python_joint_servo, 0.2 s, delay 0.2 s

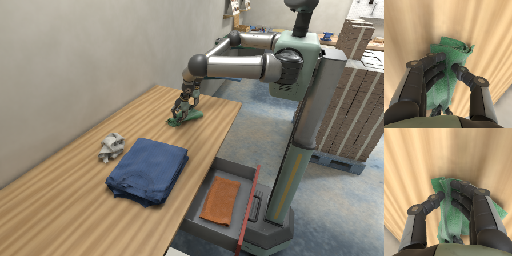R joints 90 14 -120 77 -55 -6 -27, 631 -92 897, 23 0 -97, -97 -3 -23, 11, tips 0 -16 145, 23 13 146, 0 13 147, -23 13 146. L joints 90 19 -118 83 -54 -13 -24, 628 106 902, 30 0 -96, 95 2 30, 11, tips 0 16 145, 23 -13 146, 0 -13 146, -23 -14 146. Torso joints 836. Base. Camera 79 1190 1635, 32 -77 -55, -92 -40 3
right.servo_j([1.575, 0.249, -2.098, 1.347, -0.957, -0.100, -0.468])
right.gripper.move(0.011)
right.move_thumb(0.000, -0.016, 0.145)
right.move_index(0.023, 0.013, 0.146)
right.move_middle(0.000, 0.013, 0.147)
right.move_ring(-0.023, 0.013, 0.146)
left.servo_j([1.569, 0.328, -2.065, 1.453, -0.950, -0.223, -0.424])
left.gripper.move(0.011)
left.move_thumb(0.000, 0.016, 0.145)
left.move_index(0.023, -0.013, 0.146)
left.move_middle(0.000, -0.013, 0.146)
left.move_ring(-0.023, -0.014, 0.146)
torso.move(0.836)
base.move(0.000, 0.000, 0.000)

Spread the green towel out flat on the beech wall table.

right.servo_j([1.546, 0.141, -2.106, 1.078, -1.049, 0.168, -0.594])
right.gripper.move(0.018)
right.move_thumb(0.000, -0.020, 0.145)
right.move_index(0.023, 0.018, 0.147)
right.move_middle(0.000, 0.018, 0.147)
right.move_ring(-0.023, 0.018, 0.146)
left.servo_j([1.554, 0.260, -2.052, 1.264, -1.017, -0.015, -0.509])
left.gripper.move(0.025)
left.move_thumb(0.000, 0.025, 0.145)
left.move_index(0.023, -0.021, 0.146)
left.move_middle(0.000, -0.019, 0.146)
left.move_ring(-0.023, -0.024, 0.146)
